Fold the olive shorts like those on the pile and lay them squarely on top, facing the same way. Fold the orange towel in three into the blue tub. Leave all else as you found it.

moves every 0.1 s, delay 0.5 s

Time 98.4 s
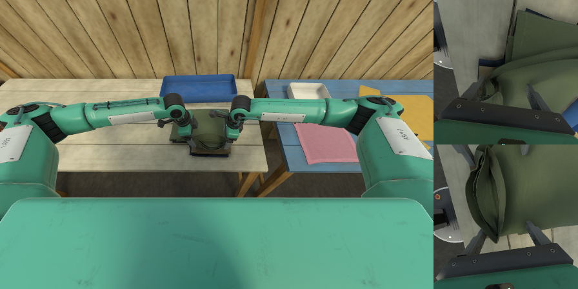C558 R508648346480598505499494600090e610579320 L473646349521598505500494600090e376579312 E500558

R500501490 L500500490
R500500490 L501500490
R500500490 L500500489
R500500490 L500500489
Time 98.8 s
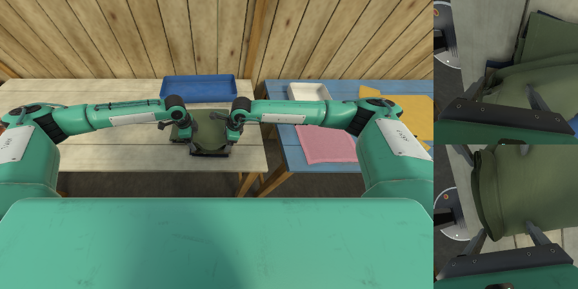C558 R509649342479598500499500600090e610580320 L473648345520598500499500600090e377580312 E500558

R500500489 L500500489
R500500489 L500500490
R500500490 L500500490
R500500490 L501500490
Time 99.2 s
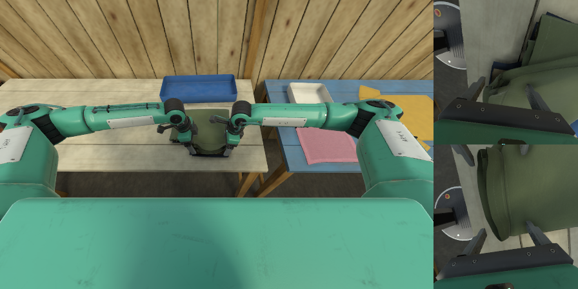C558 R509649338479598500500500600090e611581319 L474648341520598500499500600090e376580311 E500558

R500500489 L501500490
R501500489 L500500489
R501500490e501499500 L500500489
R500500489e499498501 L500500489
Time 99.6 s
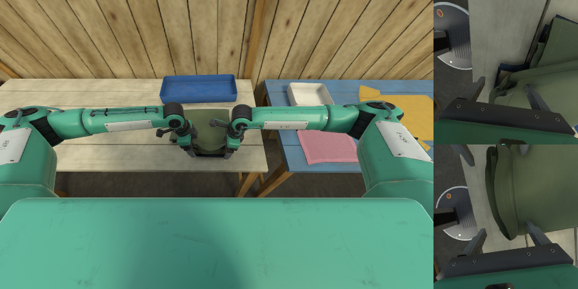C558 R509650333479598500499500600090e612582318 L473648337520598500499500600090e374580310 E500558

R500500489 L500500489
R500500490 L500500489
R500500489 L501500489
R500500489 L501500489
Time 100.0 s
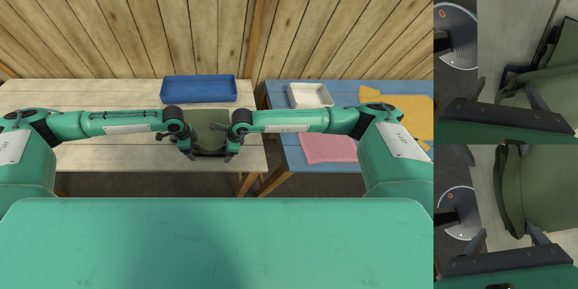C558 R509650329479598500499500600090e612583318 L474649333520598500499500600090e374581309 E500558

R501501489 L500500489
R501500489 L500500490
R500500490 L501500490
R500500491 L501500491
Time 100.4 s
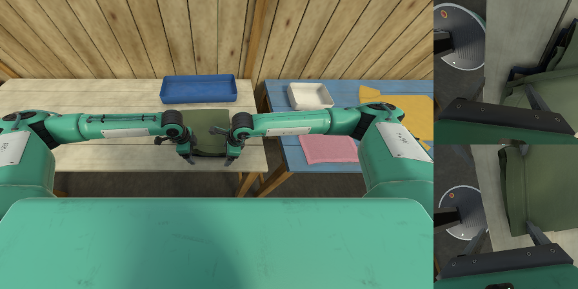C558 R509650325479598500499500600090e613582318 L473649328520598500499500600090e373582308 E500558

R500499492 L500499491
R500498492 L500498492
R500496492 L501497492
R500493493 L501494492e499494502
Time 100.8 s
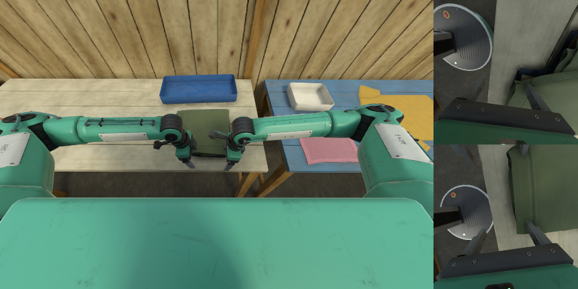C558 R509650320479598500499500600090e613584317 L473649324520598500499500600090e372582307 E500558

R500491493 L500491493e498494501
R500489493 L500488494e498496500
R500487493 L500486493e498496500
R500485494 L500485494e497493501
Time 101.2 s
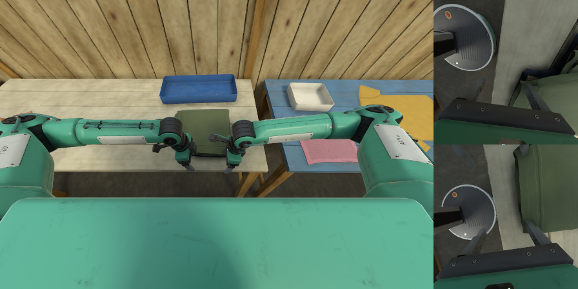C558 R509650317479598500499500600090e613584317 L473649320520598500499500600090e372583307 E500558

R500484494 L501484494e499493502
R500482494 L501482494e498492502
R501483495 L500483495e500492502
R500490496 L500490497
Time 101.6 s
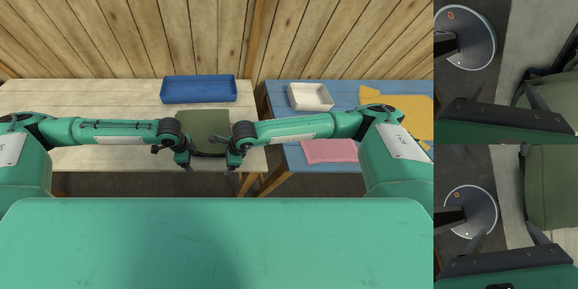C558 R509647314479598500499500600090e613583317 L474646318520598500499500600090e371581307 E500558

hold
R500499500
hold
hold
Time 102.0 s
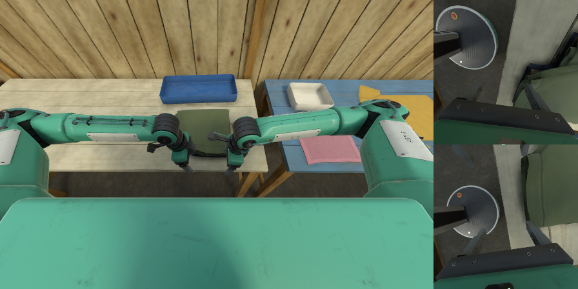C558 R509640312479598500499500600090e613580318 L474639315520598500499500600090e370578307 E500558

hold
R502495502500498500497 L499497499
R504491505500496499496 L498496500500500500496
R505488507500494498500 L498495500
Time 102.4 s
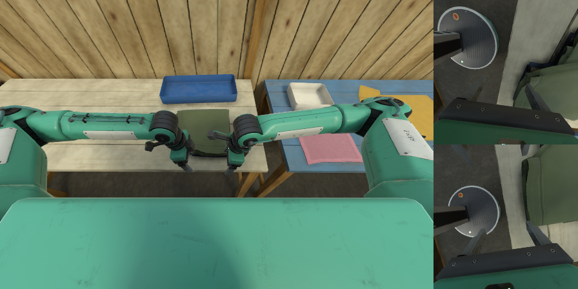C558 R509637311479598500499500600090e613579319 L473636315520598500499500600090e370577308 E500558

R506487508501493498497 L498495500500500501495
R506486509501493499500 L497494500
R506485510500493499497 L497494500500501501497
R506485512500492498500 L496494500
